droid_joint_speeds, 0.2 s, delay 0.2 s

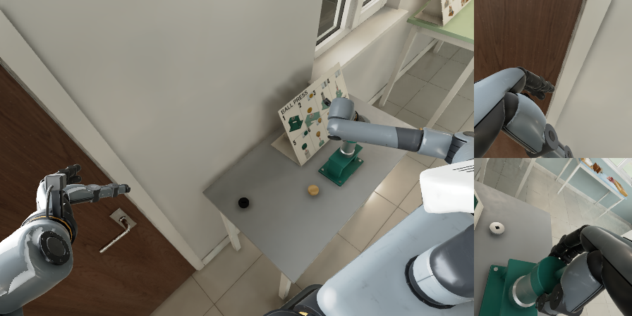R joints 17 61 -34 103 36 -109 136, 483 -452 227, 0 1 -100, -28 -96 -1, 50, tips 16 13 124, 27 80 125, 6 79 125, -13 40 59. L joints 71 135 -60 115 -50 42 -127, 494 345 681, 41 -62 -66, -81 -59 5, 96, tips 17 13 122, 29 -106 123, 6 -107 125, -18 -107 121. Torso joints 873. Camera 109 230 1102, 52 -24 -82, -55 -83 -10

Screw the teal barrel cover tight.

[0.03, -0.04, 0.00, -0.05, 0.00, -0.04, 0.06, 0.63, 0.000, 0.000, 0.000, 0.000, 0.000, 0.000, 0.000, 0.000, 0.000, 0.000, 0.000, 0.000, -0.01, -0.02, 0.00, -0.02, -0.01, 0.00, 0.00, 0.00, 0.000, 0.000, 0.000, 0.000, 0.000, 0.000, 0.000, 0.000, 0.000, 0.000, 0.000, 0.000, 0.000]
